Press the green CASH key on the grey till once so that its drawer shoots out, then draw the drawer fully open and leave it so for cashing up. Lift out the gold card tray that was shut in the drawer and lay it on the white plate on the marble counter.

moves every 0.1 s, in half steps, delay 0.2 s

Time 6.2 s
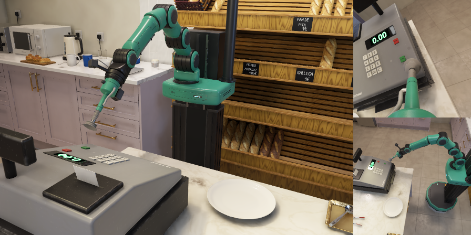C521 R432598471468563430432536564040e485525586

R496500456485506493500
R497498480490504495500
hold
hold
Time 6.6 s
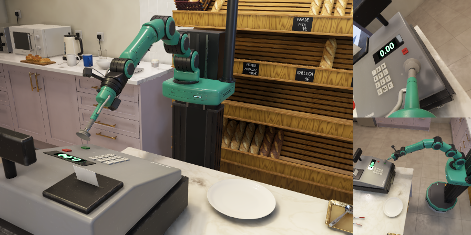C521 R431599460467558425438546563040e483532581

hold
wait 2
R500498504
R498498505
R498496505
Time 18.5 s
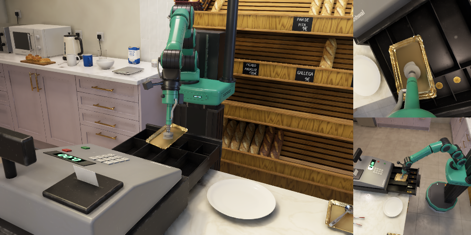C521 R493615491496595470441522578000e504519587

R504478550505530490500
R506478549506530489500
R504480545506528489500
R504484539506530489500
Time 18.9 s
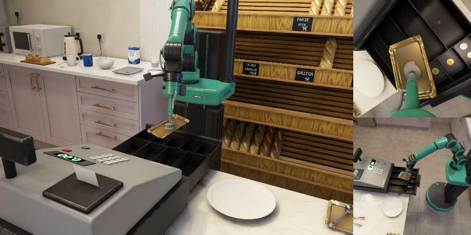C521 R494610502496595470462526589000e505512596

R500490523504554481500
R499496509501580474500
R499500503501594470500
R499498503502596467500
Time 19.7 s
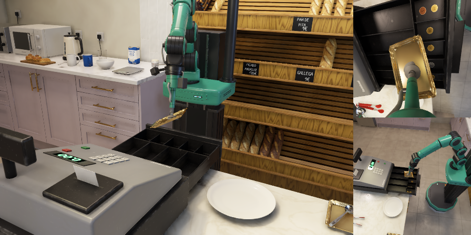C521 R495608508496596474567522570000e505510599

R500498504493598466500
R499498503493596466500
R499498503492596469500
R501498504492596469500
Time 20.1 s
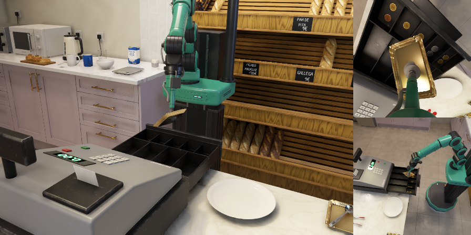C521 R495607508497597474600505505000e505510599

R501498504490596469500
R499498503489598472500
R499498503489598472500
R501496502489598472500
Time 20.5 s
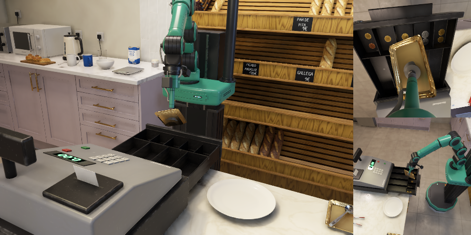C521 R495608508498597474582487444000e505510599

R501496502490598474500
R499498503491598476500
R499500503491598478500
R500502506494594479500
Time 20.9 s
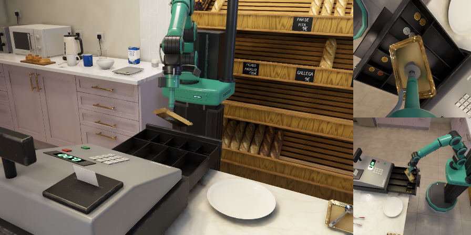C521 R495607508499596473509473404000e505509600

R503514525496572484500
R506528543497548493500
R507534551499536496500
R506532549501532497500
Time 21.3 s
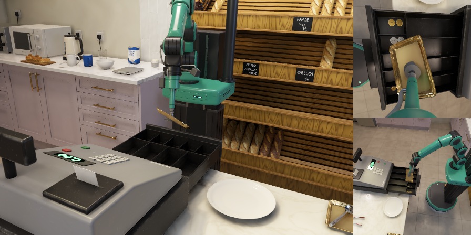C521 R495609510498596472453475415000e505509601

R503520531505520496500
hold
hold
hold
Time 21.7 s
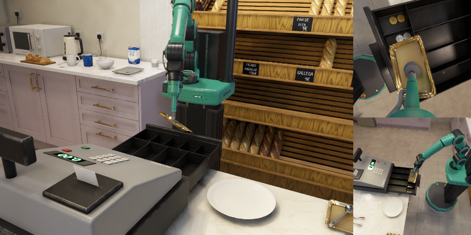C521 R497616519499597474434481428000e505508604

hold
hold
R498498505
hold
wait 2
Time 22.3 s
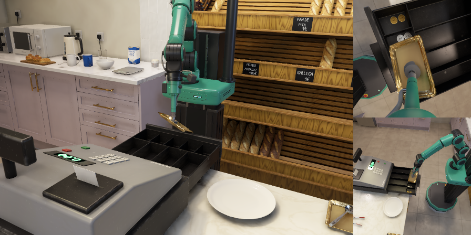C521 R497616519500597475434481427000e505507604

R498496490502486510500
R497492475502472512500
R496490467503468514500
R497490469502464516500
R498492484500444522500
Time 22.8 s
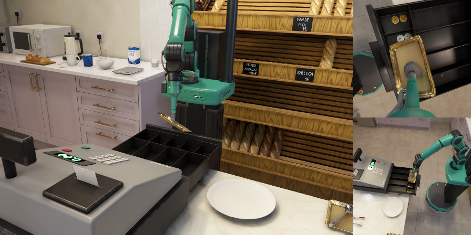C521 R497615515500597476445480419000e505510600

R499496498499422526500
R500498504500412528500
R497498503500408528500
R496498501500406528500
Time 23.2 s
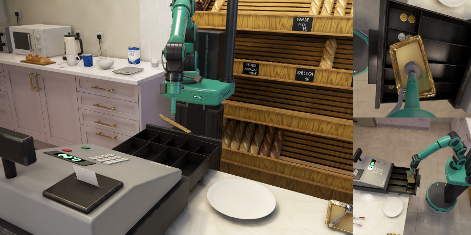C521 R497614511498597477492477403000e506510598

R497500503499412526500
R498502501496436519500
R499502498494460511500
R499504496494472507500
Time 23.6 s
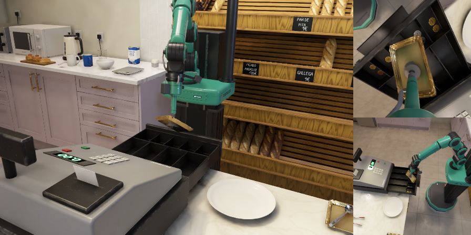C521 R496614511496597478557484420000e506511598

R499506496494474507500
R499506496494472507500
R499504498494472507500
R499504498495478504500
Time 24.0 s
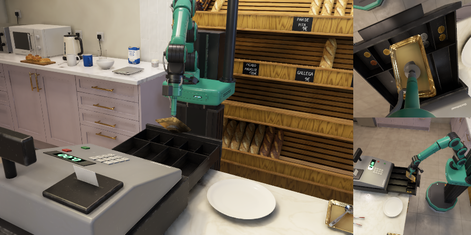C521 R496616510496597476575487435000e506511597

R500502500494484502500
R498500501
hold
hold
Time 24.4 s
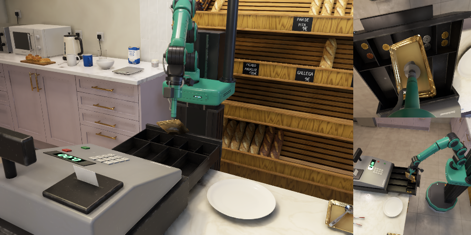C521 R497617509497597476584489447000e505512596

hold
R501498502495498498500
R501498502500498500530
R499498503500500500500
hold
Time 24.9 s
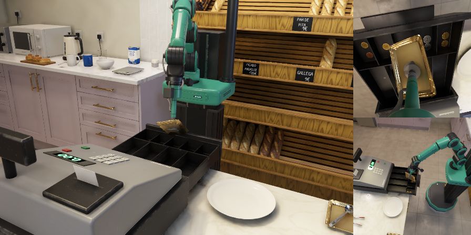C521 R496617509497597476584489447000e505512596

hold
hold
hold
hold
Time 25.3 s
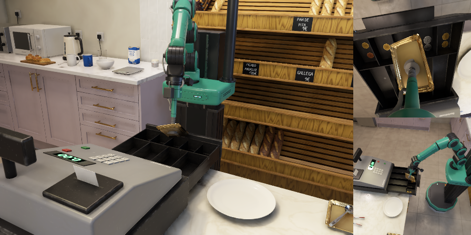C521 R496617510497597477584490447040e505512595

hold
hold
hold
hold
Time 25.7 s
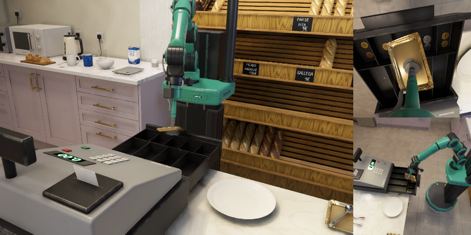C521 R496617509497597476584489447040e505512595

hold
R499498503500504504500
R498500505499510509500
R498500507499516515500
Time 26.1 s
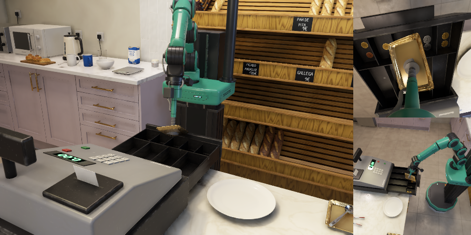C521 R496617509497597476584490446040e506512595

R497500508499520520500
R497500508499522520500
R497500508499520520500
R497500508497520520500
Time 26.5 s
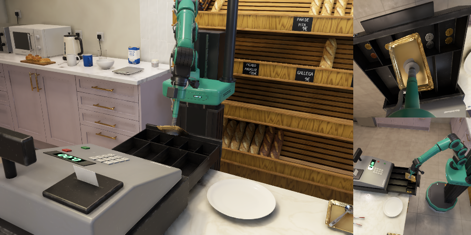C521 R496617510482596477577499436040e510513595

R497498510493518520500
R500496511486512518500
R502494512478504515500
R504492511473500514500e517482528
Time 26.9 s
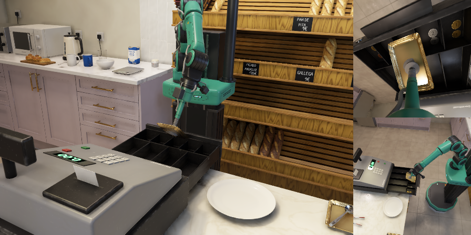C521 R496618512467592478568507427040e513513595

R507494512473500514500e516486524
R506496510476500511500e514494520
R504496509478500510500e513498517
R503494507482500509500e510500509
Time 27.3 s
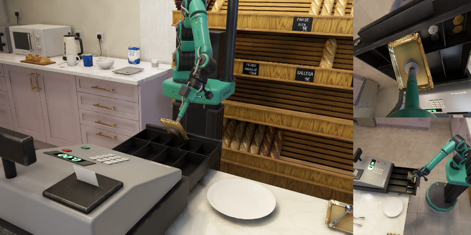C521 R497617514455581461566501425040e517510601

R502494506488500507500
hold
R496494500
R494488496
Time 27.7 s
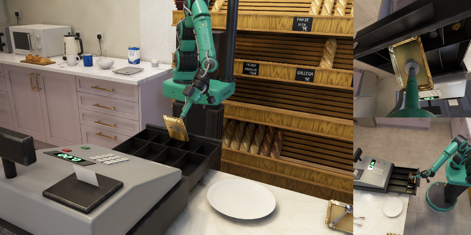C521 R498616515451573452567496426040e518510603

R493484494
R493480494
R493480494
R493478492
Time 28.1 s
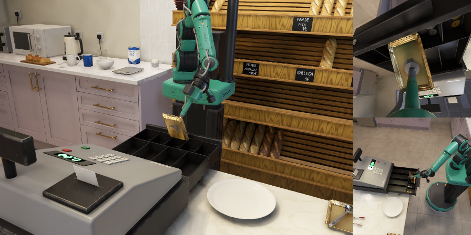C521 R497614514451573452567496425040e518509604

R493478492
R495480493
R496484495
R494486496
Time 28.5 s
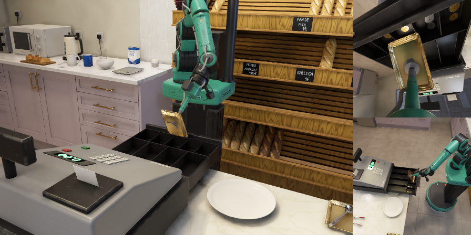C521 R496609512451573452567496425040e517508605

R495490498
R497494499
hold
hold
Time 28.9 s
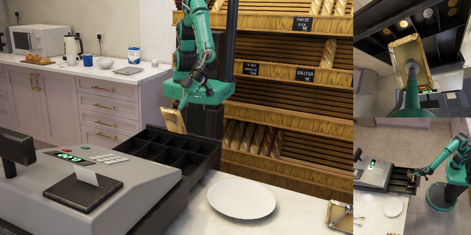C521 R495607511451573452567496425040e517508605

hold
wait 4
R502508506496500500500
R505516513490500502500
R510522520485500506500
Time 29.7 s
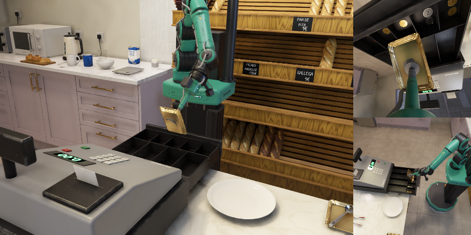C521 R495607511451573452566496425040e517508605

R514524525479498508500
R514518527476498511500
R512510525476500511500
R510504520478500510500
